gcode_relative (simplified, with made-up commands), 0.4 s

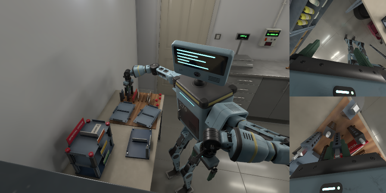R 329 -753 101, 0 0 -100, -89 -46 0, 21. L 287 391 317, 0 0 -100, 0 -100 0, 110. Base. Camera 694 672 1032, -30 -76 -58, -93 37 0

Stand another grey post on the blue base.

T1 G91 G1 X0.8 Y1.4 Z76.4 A0.0 B0.0 C0.0 S0.3
